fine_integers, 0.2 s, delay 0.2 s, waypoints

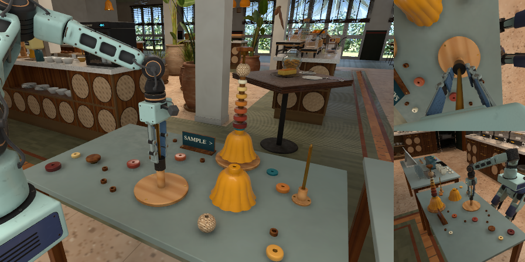R 482 -29 144, -1 0 -100, -100 -1 1, 36. Base. Camera -106 -493 524, 81 44 -38, 48 -88 0
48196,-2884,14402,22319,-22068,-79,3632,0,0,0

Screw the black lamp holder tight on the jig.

48258,-2888,13892,13217,-28469,39,2749,33,-39,9
